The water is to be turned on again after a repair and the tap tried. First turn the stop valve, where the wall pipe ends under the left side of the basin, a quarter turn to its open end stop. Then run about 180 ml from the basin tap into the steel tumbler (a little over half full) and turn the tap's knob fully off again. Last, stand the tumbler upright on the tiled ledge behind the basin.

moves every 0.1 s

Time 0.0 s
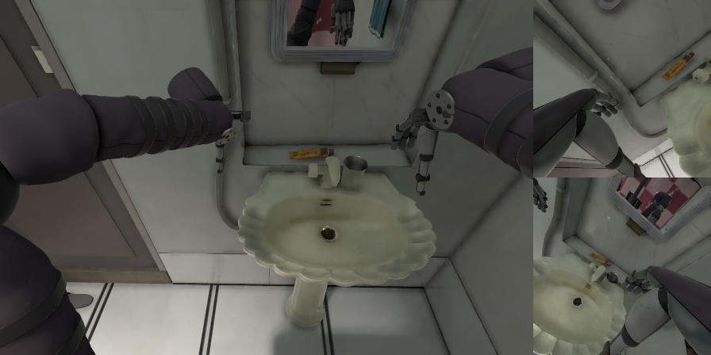C543 R573590356500600500503500600114t515476637i521609641m504609641r487610636l472611618e575532237 L474615398500600500497500400114t515524637i521391641m504391641r487390636l472389618e439535287

R500499499 L500499499t500499500i500501500m500501500r500501500l500501500
R502496498501501502500 L499504500501502499500t500497501i500502500r500502500l500501501
R506490498502503504500t500501500i500499500m500499500r500499500l500499500 L498512501502505498500t500492503i500505501m500503500r500505500l500504502
R511481498504506508500t500503501i500498500 L496525503503510497500t500495502i500501500m500501500
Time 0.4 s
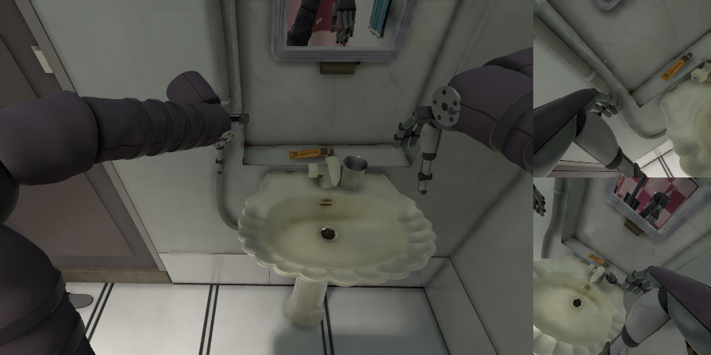C543 R574589356497600501504499600114t515476638i521609641m504609641r487610636l472610619e575532237 L473617398501600501494501400111t515519639i521394641m504393640r487394636l472392620e438535288

R516472497505509512500t500507502i500496501m500498500 L495537506505515495500t500491503i500502501m500502501r500505500
R520466497506511515500t500505502r500499500l500498501 L493545506507519493500t500497500i500503499m500505500r500505500l500505501
R523463497507513516500t500502501m500498500r500498500l500497502 L492548504509520492500i500505500m500506500r500505500l500505500
R523462497507513516500t500497499i500500499l500497502 L491546501511519491500t500500498i500509499m500510499r500505500l500505500
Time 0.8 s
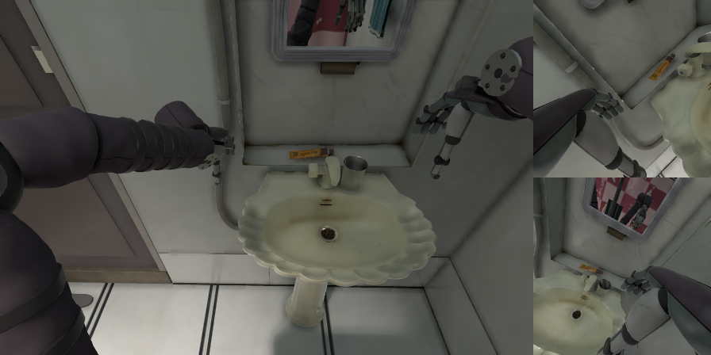C543 R579578356482598509517494598110t515481639i521605642m504607640r488608636l472608620e575533233 L472631401509599507475509404102t515515640i521398641m504398641r488400636l472398621e436537291

R523462496507513516500t500498499i500500499m500498500r500497500 L490544498513518490500t500497499i500506500m500506500r500505500l500504500
R523463496507513516500r500498500l500501500 L488541495514516490500t500496500i500504500m500505500r500505500l500505500
R523463496508513517500i500499500m500498500r500498500l500501500 L487538493515515490500t500494500i500505500m500506500r500506500l500506500
R521467496507511515500 L486533491517513490500t500494500i500505500m500505500r500505500
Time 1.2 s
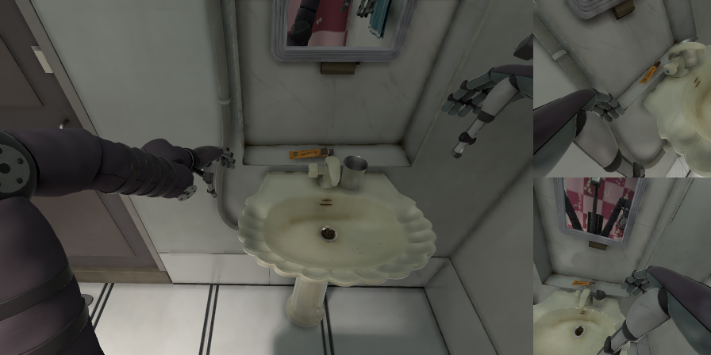C543 R586566356467592521533490594111t515479638i521605641m504605640r488605636l472608620e576533231 L469644401522596520459527413088t515509640i521406641m504407640r488407636l472405621e434540296

R518472496506509512500 L483528488519510489500i500506500m500505500r500505500l500505500
R512480497504506508500 L481522486520507489500t500495500i500505500m500505500r500505500l500505500
R506489498502504505500 L479517484521504490500t500496500i500505500m500505500r500505500l500505500
L477512483522502491500i500501500m500501500
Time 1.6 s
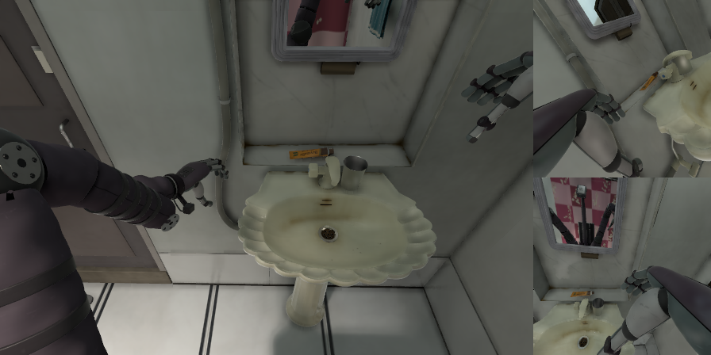C543 R590560355460588527540490591110t515479638i521604641m504605640r488605636l472608620e576534230 L464651397534586538457550425075t515503640i521412641m504413640r488413636l472411621e431544302

L475509482522500492500t500489501i500506500m500503500
L473505481522497492500t500499500i500501500m500501500
L471501480522495493500t500493501i500505500m500503500
L472499481520494494500t500505499i500499500m500501500
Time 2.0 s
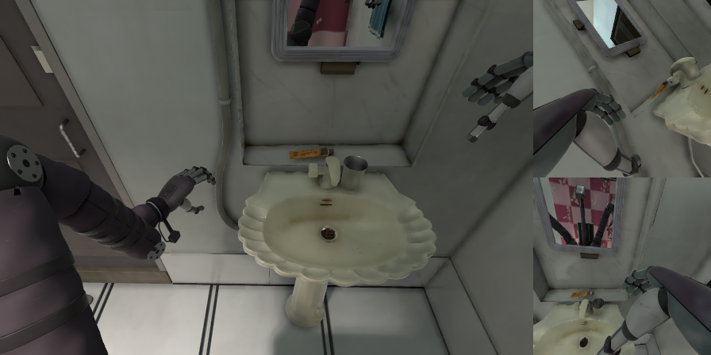C543 R590560355460587528541490591110t515479638i521604641m504605640r488605636l472608620e576534230 L456652393539571558464570439067t515497640i521416641m504414640r488414636l472411621e426549306

L476497484516494495500
L484498488511496497500
L491498493t500502500
L496499497503499499500
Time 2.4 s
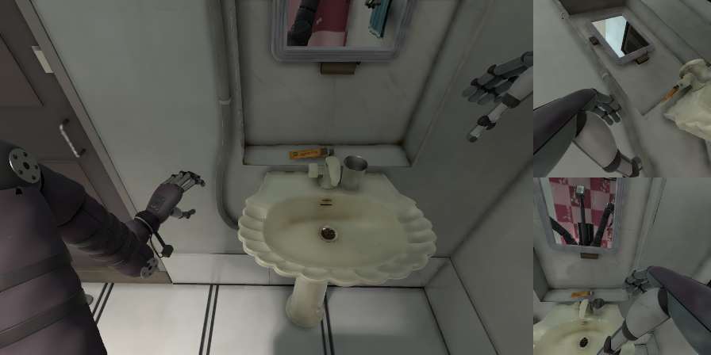C543 R590560355460587528541490591110t515479638i521604641m504605640r488605636l472608620e576534230 L450651390539562568469578446072t515502639i521415641m504415640r488414636l472411621e423552308

hold
L500499499
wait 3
R500498497 L500499498
L500498498
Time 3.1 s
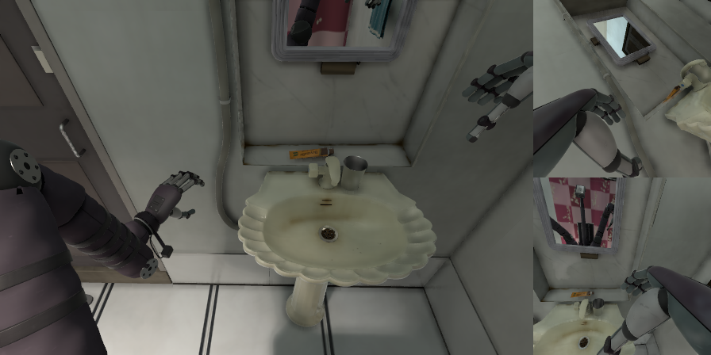C543 R590560355460587527541490591110t515479638i521604641m504605640r488605636l472608620e576534230 L450651390539561569470579447072t515502640i521415641m504415640r488414636l472411621e422552308

hold
hold
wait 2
R500501498 L500501499
R500505498e500506500 L500505499e501505500
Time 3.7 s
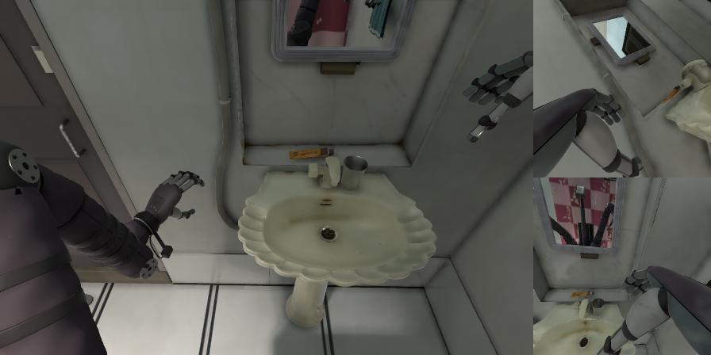C543 R590560355460587528541490591110t515479638i521604641m504605640r488605636l472608620e576534229 L450651390539561569470579447072t515502640i521415641m504415640r488414636l472411621e422552308

R500510498e500511500 L500510499e501510500
R500515499e500517500 L500515499e501516499
R500519499e500521500 L500519499e501520499
R499524499e500525500 L500524499e500524500
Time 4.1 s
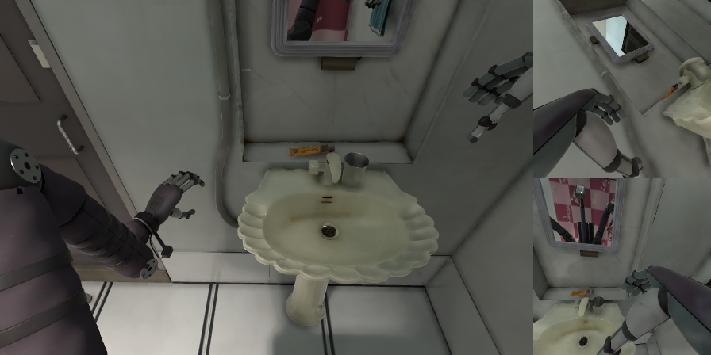C543 R590560355460587528541490591110t515479638i521604641m504605640r488605636l472608620e576534229 L450651390539561569470579447072t515502640i521415641m504415640r488414636l472411621e423552308

R499528498e500527499 L500528499e500528501
R499532498e500528499 L500532499e500531504
R500532498e500528499 L500532499e500531504
R500531499e500528500 L500531499e500530503
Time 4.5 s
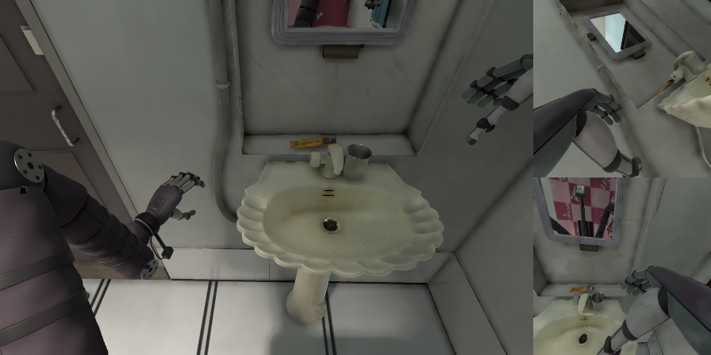C543 R590561355460587527541490591110t515479638i521604641m504605640r488605636l472608620e576534229 L450652390539562569470579446072t515502640i521415641m504415640r488414636l472411621e423553309

R500528499e500528500 L500528499e500529501
R500527499e500528500 L500527499e500528500
R500527498e500528500 L500527499e500528499
R500528498e500528500 L500527499e500528500
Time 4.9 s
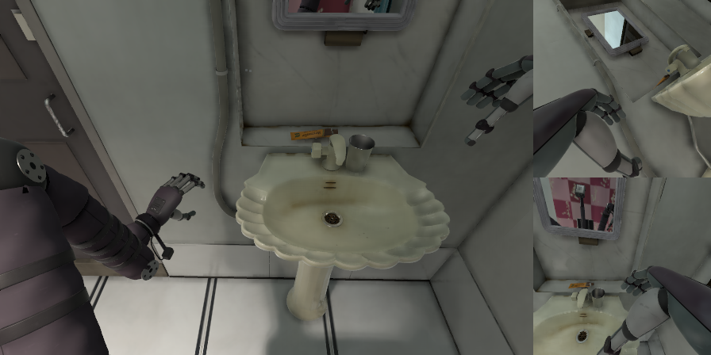C543 R590561355460587528541490591110t515479638i521604641m504605640r488605636l472608620e576534229 L450653390539561569470579447072t515502640i521415641m504415640r488414636l472411621e423553309

R500527498e500528500 L500527499e500527499
R500527499e500528500 L500527499e500528500
R500526499e500528500 L500527499e500527499
R500526499e500528500 L500526499e500527499
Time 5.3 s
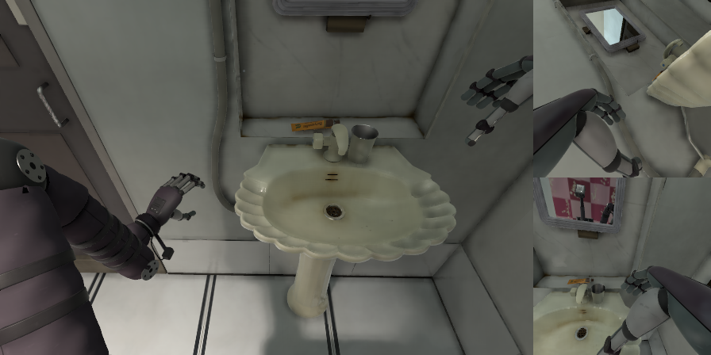C543 R590561355460587528541490591110t515479638i521604641m504605640r488605636l472608620e576534229 L450653390539561569470579447072t515502640i521415641m504415640r488414636l472411621e423553309

R500527499e500528500 L500527499e500527500
R500527499e500528500 L500527499e500527499
R500527499e500528500 L500526499e500527499
R500528498e500528500 L499527499e500528500
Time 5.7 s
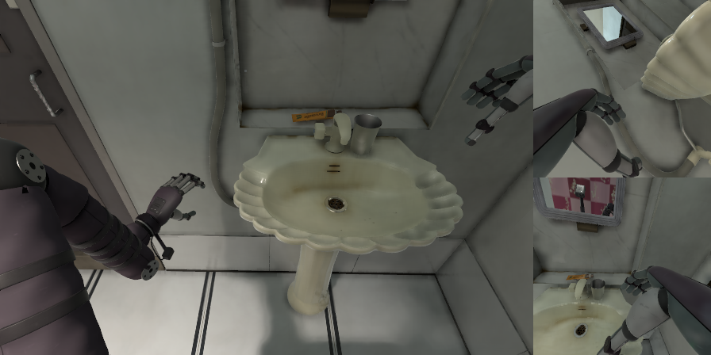C543 R590561355460587528541490591110t515479638i521604641m504605640r488605636l472608620e576534229 L450653390539561569470579447072t515502640i521415641m504415640r488414636l472411621e423553309

R500527498e500528500 L499527499e500527500
R500527498e500528500 L500527499e500527499
R500527499e500528500 L500527499e500528500
R500526499e500528500 L500526499e500527499
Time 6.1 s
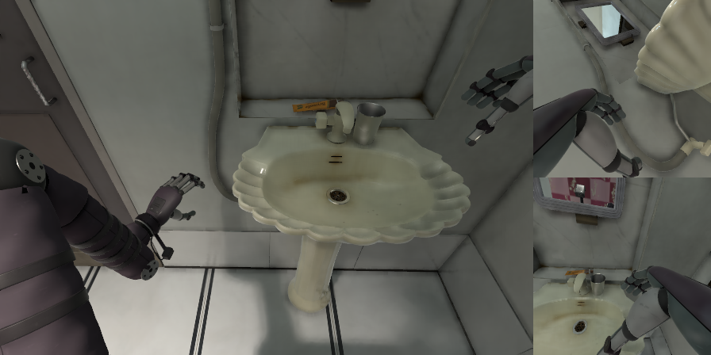C543 R590561355460587528541490591110t515479638i521604641m504605640r488605636l472608620e576534229 L450653390539561569470579447072t515502640i521415641m504415640r488414636l472411621e423553309

R500527499e500528500 L500527499e500528500
R500527499e500528500 L500527499e500528500
R500528499e500528500 L500528499e500528500
R500528499e500528500 L500527499e500528500
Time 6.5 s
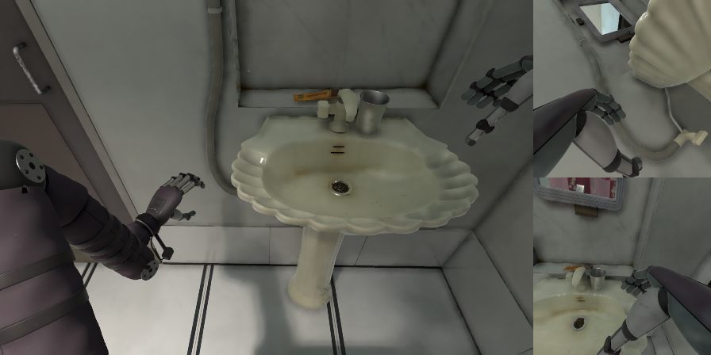C543 R590561355460587528541490591110t515479638i521604641m504605640r488605636l472608620e576534229 L450653390539561569470579447072t515502640i521415641m504415640r488414636l472411621e423553309

R500527498e500528500 L500527499e500527499
R500527498e500528500 L500527499e500527500
R500527498e500528500 L500527499e500527500
R499526499e500528500 L500526499e500527500
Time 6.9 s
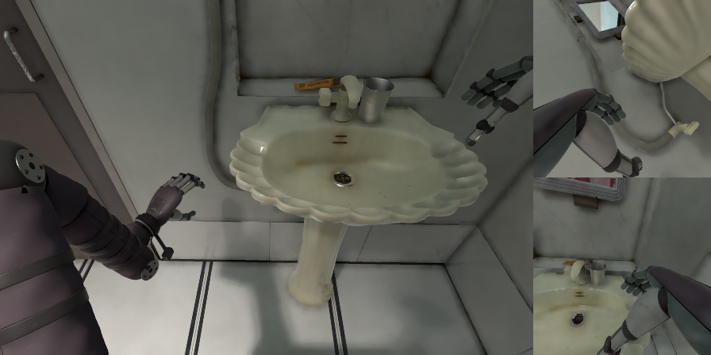C543 R590561355460587528541490591110t515479638i521604641m504605640r488605636l472608620e576534229 L450653390539561569470579447072t515502640i521415641m504415640r488414636l472411621e423553309

R499526499e500528500 L500526500e500527499
R500527499e500528500 L500527500e500528500
R500527499e500528500 L500527499e500527500
R500525499e500527501 L500525499e500526498
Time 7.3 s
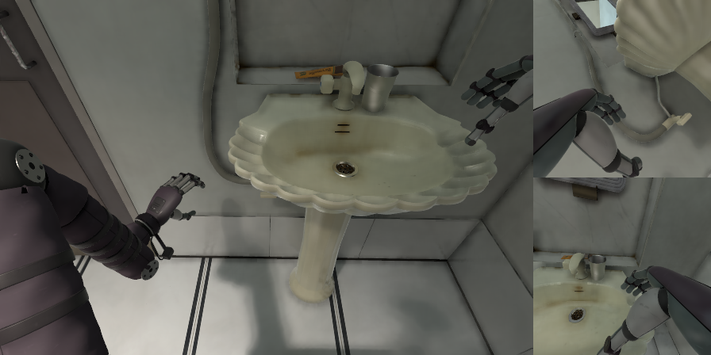C543 R590561355460587528541490591110t515479638i521604641m504605640r488605636l472608620e576534229 L450653390539561569470579447072t515502640i521415641m504415640r488414636l472411621e423553309

R500521499e500527501 L500521499e501523495
R500516499e500523501 L500516499e501518495
R500511499e500516501 L500511499e501512496
hold
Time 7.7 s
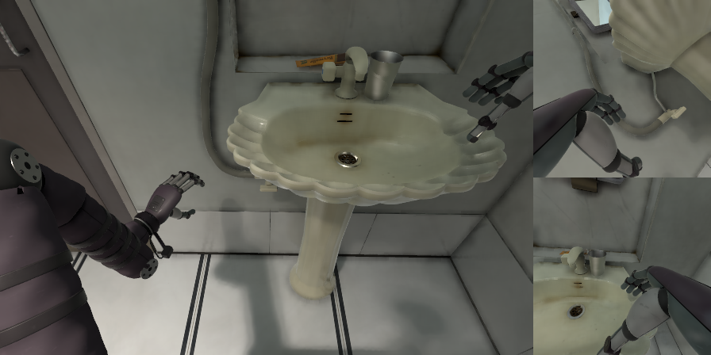C543 R590560355460587527541490591110t515479638i521604641m504605640r488605636l472608620e576534230 L450651390539561569470579447072t515502640i521415641m504415640r488414636l472411621e423552308

hold
hold
hold
L509504499502497499500t500498500i500501500m500501500r500502500l500502500
L520508499505494499500t500492501i500504500m500502500r500506500l500505500
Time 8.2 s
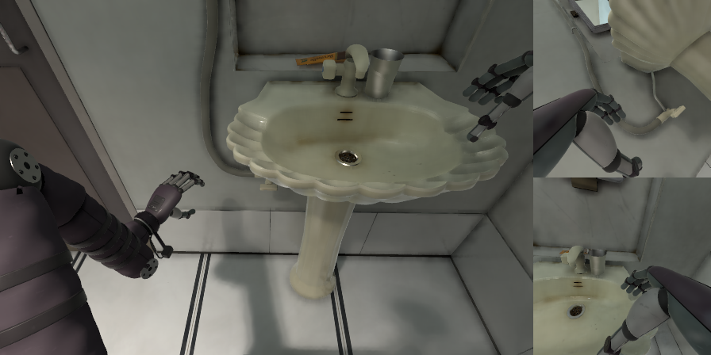C543 R590559355460587528541490591110t515479638i521604641m504605640r488605636l472608620e576534230 L451651390539561569470579447072t515501640i521415641m504415640r488414636l472412621e423552308

L536515498509491498500t500495500i500505500m500505500r500505500
L547520497513487497500t500498500i500502500m500501500r500505500l500505500
L555524497515485496500t500489499i500506499m500504499r500504500l500504500
L559525498516483496500t500493500i500505500m500505500r500505500l500505500
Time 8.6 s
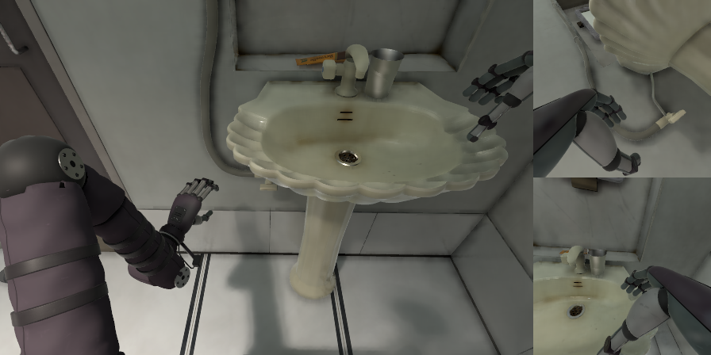C543 R590560355460587528541490591110t515479638i521604641m504605640r488605636l472608620e576534230 L464656390532551580479586454061t515495640i521419640m504418640r488421636l472418621e430561320

L561525502516483496500t500499500i500505500r500505500l500505500
L562524507515483496500t500497500i500504500m500509500r500505500l500505500
L562521514514484497500t500501500i500505500m500505500r500505500l500505500
L562518521513486497500t500494500i500505500m500505500r500505500l500505500e533564528
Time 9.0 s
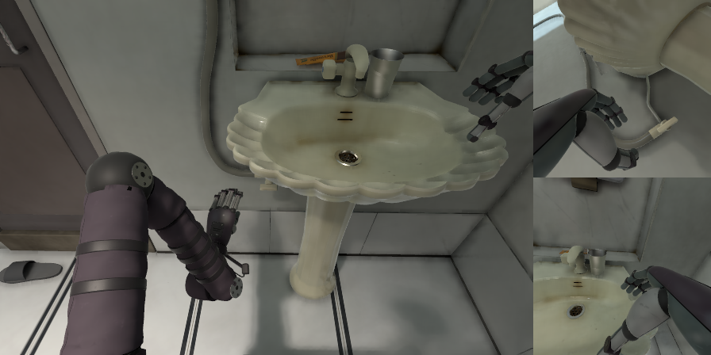C543 R590560355460587528541490591110t515479638i521604641m504605640r488605636l472608620e576534229 L483663392518535592491594466047t515489640i521426640m504428640r488427636l472425621e444581335

L561515528512487497500t500499500i500504500m500505500r500505500l500505500e517566522
L555513533511488497500t500493500i500504500r500505500l500505500e507566517
L543510535509490497500t500499500i500504500m500505500l500503500e510556512
L531508536506494498500t500496500i500504500r500503500l500502500e511540507
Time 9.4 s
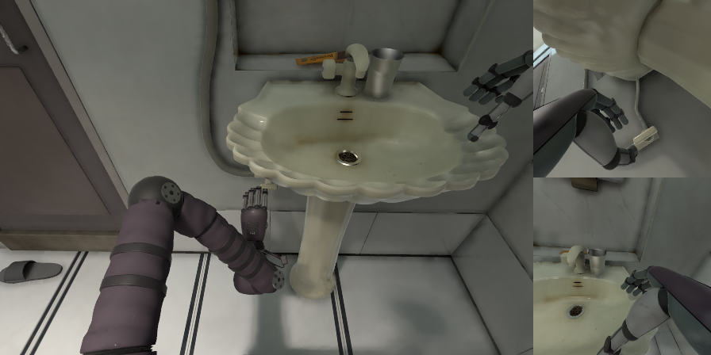C543 R590559355460587528541490591110t515479638i521604641m504605640r488605636l472608620e575534229 L500667402505522597498597478037t515484640i521432640m504433640r488433636l472431621e449602341

L518506535504497499500t500497499i500501500m500501500l500501500
L509506533t500488498i500505499m500502499l500501500
L503504528t500497500i500501500m500501500l500501500
L501503522t500491499i500506499m500504500
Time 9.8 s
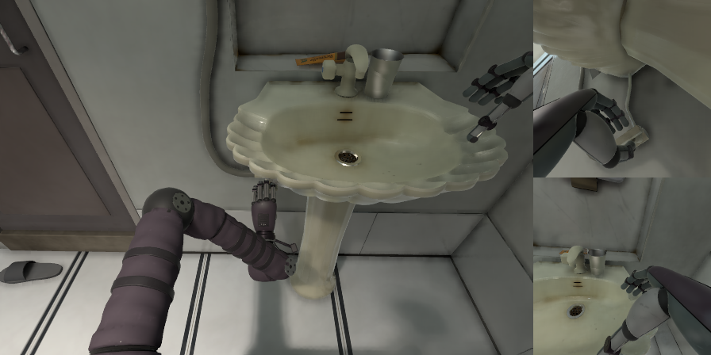C543 R590560355460587528541490591110t515479638i521604641m504605640r488605636l472608620e575534229 L505670413502519598499598481026t515476639i521436640m504435640r488435636l472432621e452609342

Lt500504501i500499501m500500501
hold
L499500502
Lt500496500i500505500r500505500l500505500
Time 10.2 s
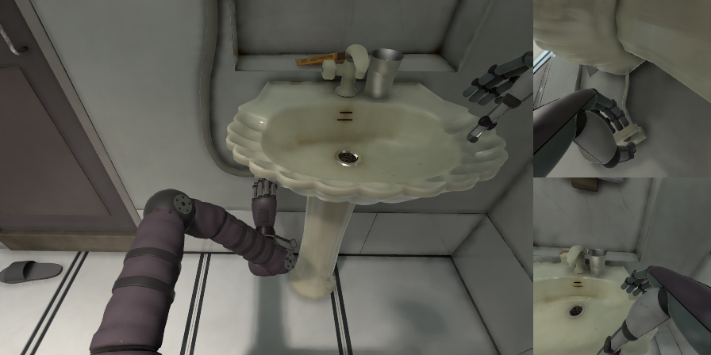C543 R590560355460587528541490591110t515479638i521604641m504605640r488605636l472608620e575534229 L505670417502519598499598481029t515480640i521436641m504435641r488435636l472432621e452610342

Lt500495500m500501500
Li500505500r500505500l500505500
Lt500496500i500500499r500505500l500505500
Lr500505500l500505500
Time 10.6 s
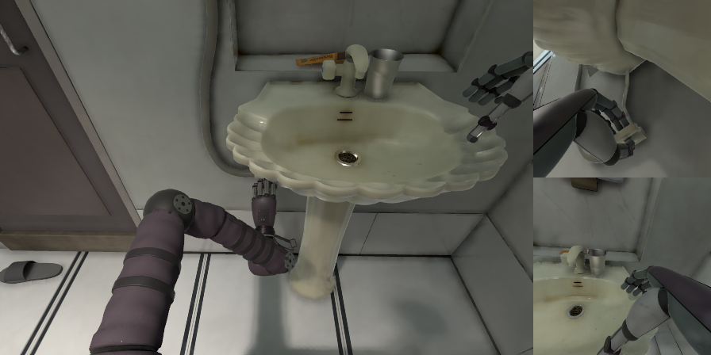C543 R590560355460587528541490591110t515479638i521604641m504605640r488605636l472608620e575534229 L505670417502519598499598481022t515474640i521439641m504436641r488441636l472438621e452610342

Lt500496500r500505500l500505500
Lt500496500r500500499l500506500
Lt499496500i500499500r500500499l500505500
Lt499496500l500506500
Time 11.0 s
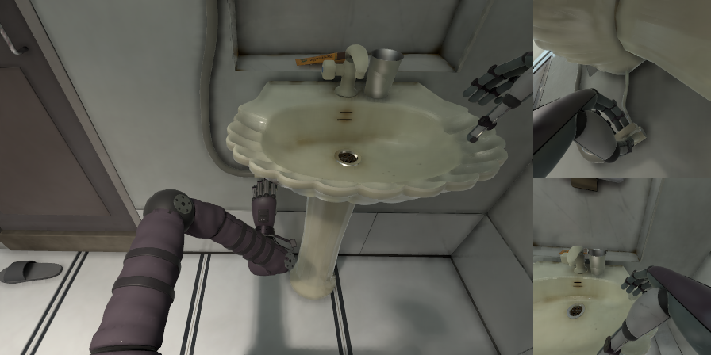C543 R590560355460587528541490591110t515479638i521604641m504605640r488605636l472608620e575534229 L505670417502519598499598481018t515470640i521437640m504436641r487442636l472446621e452610342

Lt500496500l500506500
Lt500495498i500503499m500503499l500492500
Lt502485495i499509498m500506498r500503499
Lt503475489i499515495m500509496r501504498
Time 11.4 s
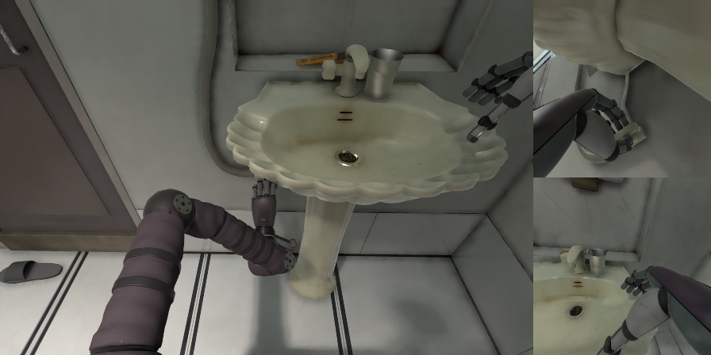C543 R590560355460587528541490591110t515479638i521604641m504605640r488605636l472608620e575534229 L505670417502519598499598481015t515467639i521438640m504436641r487441636l472442621e452610342

Lt503473489i499515495m500510496r501505498
Lm500511496l500501500
Lr500504499l500501500
hold
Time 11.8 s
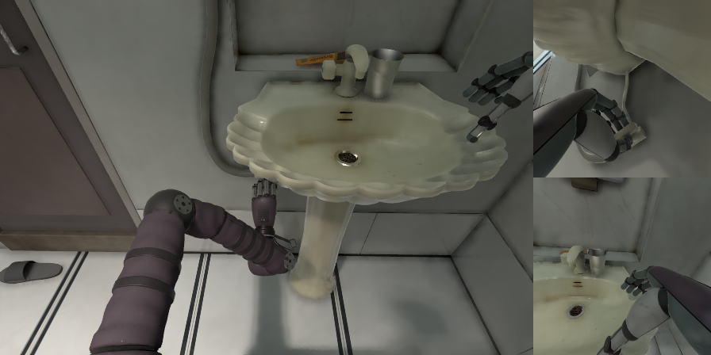C543 R590560355460587528541490591110t515479638i521604641m504605640r488605636l472608620e575534229 L505670417502519598499598481013t515466639i521440640m504436640r488443635l472440621e452610342

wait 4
L499499500
hold
hold
L498499500499500491500
L498499500499500483500
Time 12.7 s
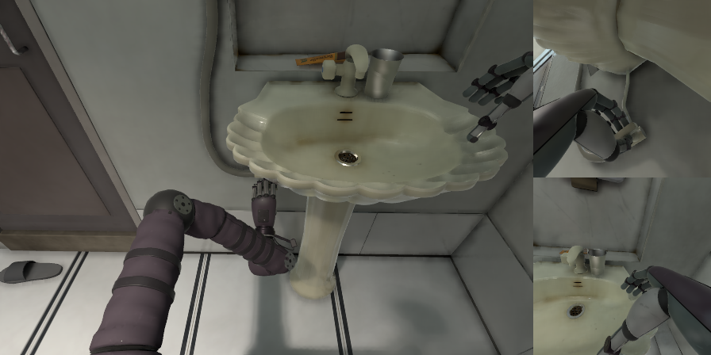C543 R590560355460587528541490591110t515479638i521604641m504605640r488605636l472608620e575534229 L505670417503519598503598481013t515466639i521440640m503437640r487443636l472440621e452610342

L498498500499500476500
L498499500499500474500
L498499500499499473500
L497499500499499473500
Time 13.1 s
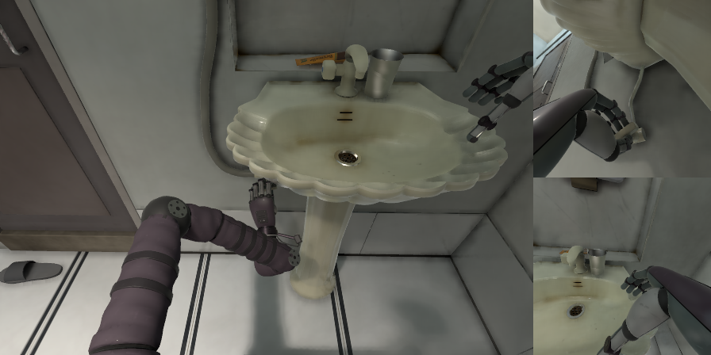C543 R590560355460587528541490591110t515479638i521604641m504605640r488605636l472608620e575534229 L505670417509518598530593480013t516466639i521440640m503437640r487443635l472440621e449615343

L497499500499500473500
L497499500499500473500
L497499500499500473500
L497499500499500473500
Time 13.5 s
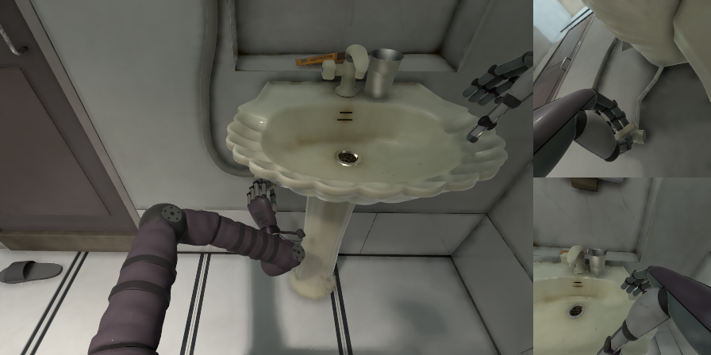C543 R590560355460587528541490591110t515479638i521604641m504605640r488605636l472608620e575534229 L505669417514516598556580479013t516466639i521440640m503437640r487443635l472440621e446621342

L497500500499500473500e487520497
L496500500499500473500
L496500500499499473500
L496500500499499473500
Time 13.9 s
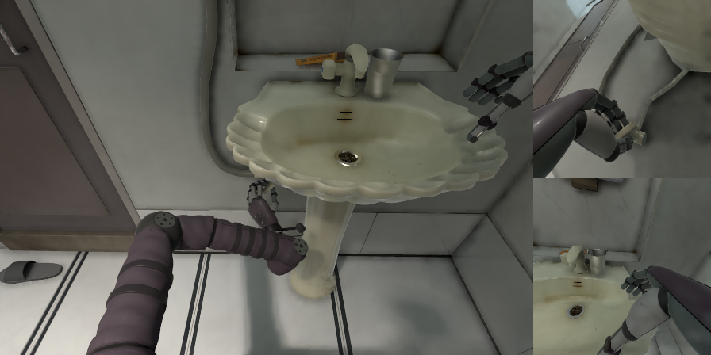C543 R590560355460587528541490591110t515479638i521604641m504605640r488605636l472608620e575534229 L505669417518512598577560479013t516466639i522440640m503437640r487444635l472440621e443627341

L496500500499500473500t501474490m501510496
L496501500499500474500
L496501500499500473500
L496501500499500473500
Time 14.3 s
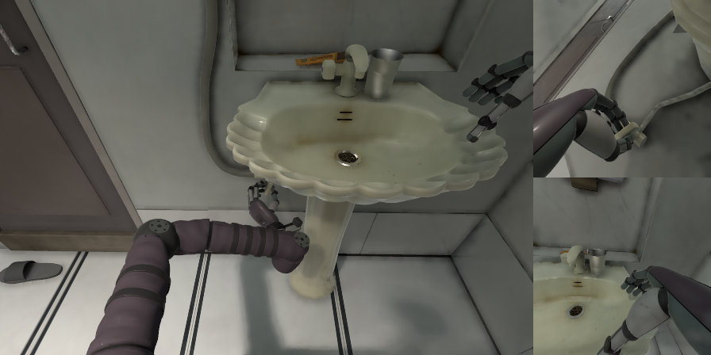C543 R590560355460587528541490591110t515479638i521604641m504605640r488605636l472608620e575534229 L505669417520507598591535479013t516466639i522440640m504437640r487444635l472440621e440632340

L496501500499500473500
L496501500499500473500
L496502500499500473500
L497502500499499473500e490521492
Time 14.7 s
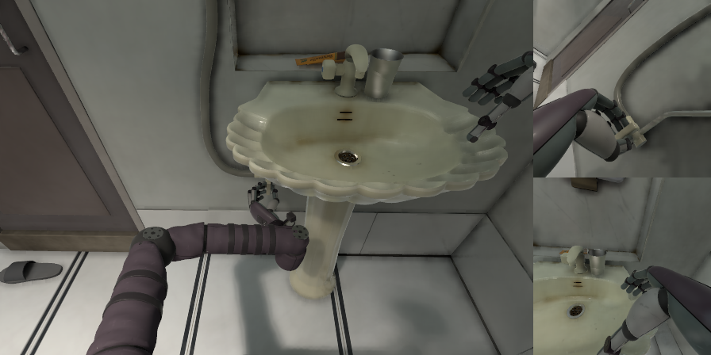C543 R590560355460587528541490591110t515479638i521604641m504605640r488605636l472608620e575534230 L505668417522501598597506478013t516467639i522441640m504438640r487444635l472440621e437637339

L497502500499499474500
L497502500499500475500
L497503500500500481500
hold
